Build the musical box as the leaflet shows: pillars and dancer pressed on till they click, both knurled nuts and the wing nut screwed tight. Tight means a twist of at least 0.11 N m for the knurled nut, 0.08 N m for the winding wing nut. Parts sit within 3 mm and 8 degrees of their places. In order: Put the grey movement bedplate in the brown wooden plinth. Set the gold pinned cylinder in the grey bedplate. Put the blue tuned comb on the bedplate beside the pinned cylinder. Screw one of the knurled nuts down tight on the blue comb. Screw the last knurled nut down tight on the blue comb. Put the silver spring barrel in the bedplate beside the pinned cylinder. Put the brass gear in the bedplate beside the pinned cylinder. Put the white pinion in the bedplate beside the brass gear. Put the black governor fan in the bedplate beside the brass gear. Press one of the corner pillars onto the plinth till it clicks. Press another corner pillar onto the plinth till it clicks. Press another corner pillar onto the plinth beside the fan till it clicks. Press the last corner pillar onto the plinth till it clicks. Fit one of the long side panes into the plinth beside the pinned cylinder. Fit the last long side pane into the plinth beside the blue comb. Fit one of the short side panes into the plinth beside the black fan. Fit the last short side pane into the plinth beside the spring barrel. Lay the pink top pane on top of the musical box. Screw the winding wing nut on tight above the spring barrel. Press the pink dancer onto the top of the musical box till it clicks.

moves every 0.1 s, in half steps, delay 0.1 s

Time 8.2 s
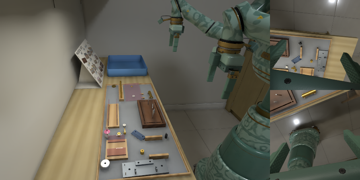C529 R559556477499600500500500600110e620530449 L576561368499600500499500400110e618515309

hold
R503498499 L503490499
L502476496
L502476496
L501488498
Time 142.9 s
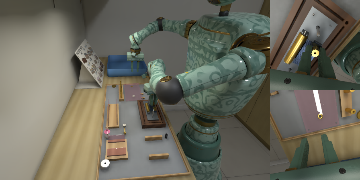C529 R507607508500600500401500490027e552535562 L533624433499600501590500544014e535561361

L502500501500536500500
L502500501500528500500
hold
hold
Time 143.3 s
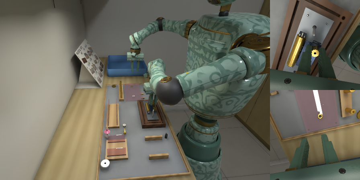C529 R507607508500600500401500490027e552535562 L533624433499600500596500528014e536562361

L502500501500502500510
hold
hold
L500498500
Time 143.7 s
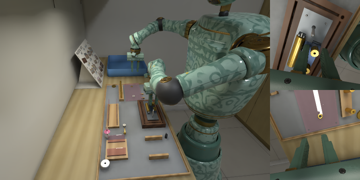C529 R507607508500600500401500490027e552535562 L533624433499600500596500527024e536562361

hold
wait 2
L500480500
L499460497500498500500
L492442485500486500500
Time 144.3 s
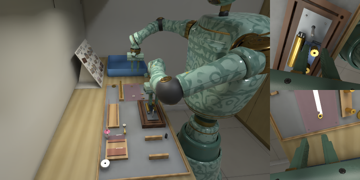C529 R507607508500600500401500490027e552535562 L533623433499600500596501527024e535560361

L482434469500472500500
L468454444501452498500
L454480421499436497528
L448496412498426499500
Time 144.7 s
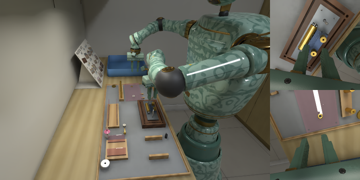C529 R507607508500600499401500490027e552535562 L529611426499600501589500546024e534550354

L448500412498422499500
L451500415500418500500
L452500420500418500500
L452500422498418499500
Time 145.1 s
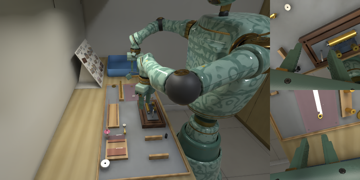C529 R507607508500600500401500490027e552535562 L518610408500600501548499587052e539546339

L455500424498418499500
L455500424497416501500
L457498425497418501500
L455498424497418501500
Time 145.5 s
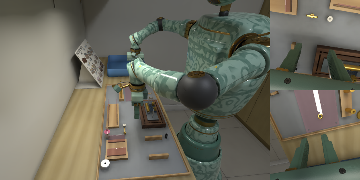C529 R507607508500600500401500490027e552535562 L508610391500600501488499599052e544543330

L456500427500420500500
L456500427500418500500
L454500421497418501500
L452500418497418501500
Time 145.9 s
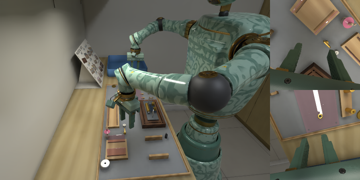C529 R507607508500600500401500490027e552535562 L498610375500600501432500573052e548541325

L449500414499418502500
L449500414499424502500
L451504415498430499500
L459530430498442499500
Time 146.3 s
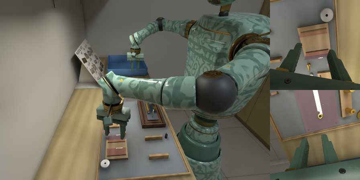C529 R507607508500600500401500490027e552535562 L487611356500600500402500521052e549540323

L472560453497458501500
L487570476499478502500
L496566494499494502500
L501552503
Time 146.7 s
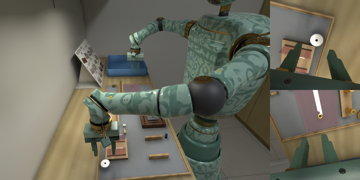C529 R507607508500600500401500490027e552535562 L480621345501600500401501488052e547546327

L502534505
L502516501
hold
hold
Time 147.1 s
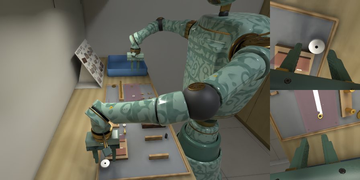C529 R507607508500600500401500490027e552535562 L480629345500600500401500488052e547550329

hold
L499512497
L497522496
L499524497
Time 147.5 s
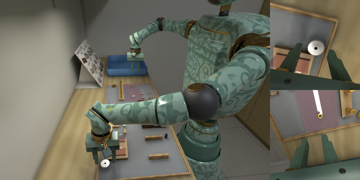C529 R507607508500600500401500490027e552535562 L480631344500600500401500488052e546551330

L500516500
L500508500
hold
hold
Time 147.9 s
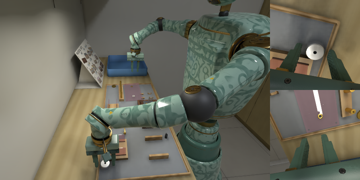C529 R507607508500600500401500490027e552535562 L480634344500600500401500488052e546553331

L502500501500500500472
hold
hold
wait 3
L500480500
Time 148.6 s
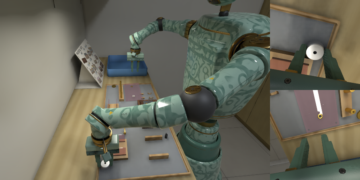C529 R507607508500600500401500490027e552535562 L480634344500600500401500488034e546553331

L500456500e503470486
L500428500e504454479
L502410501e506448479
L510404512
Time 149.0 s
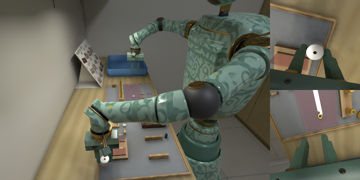C529 R507607508500600500401500490027e552535562 L480625344500600500401500488034e547548328

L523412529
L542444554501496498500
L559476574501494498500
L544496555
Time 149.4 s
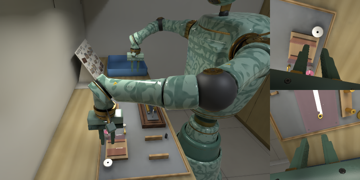C529 R507607508500600500401500490027e552535562 L485608351499600500401499487024e550538323

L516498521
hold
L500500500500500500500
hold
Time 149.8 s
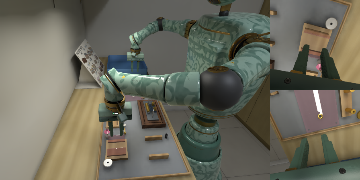C529 R507607508500600500401500490027e552535562 L490608358500600500401500485024e551537322

hold
L492510485500500500524
L482524469500502500500
L470542452500504500500
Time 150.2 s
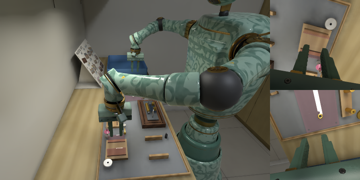C529 R507607508500600500401500490027e552535562 L489609357500600500401500485036e550537322

L465556445500504500500
L474566458
L486568475500502500500
L495554488
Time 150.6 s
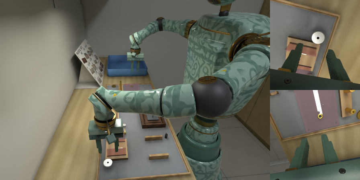C529 R507607508500600500401500490027e552535562 L483620347501600500401501488048e549545325

L499538497
L502520501
hold
hold
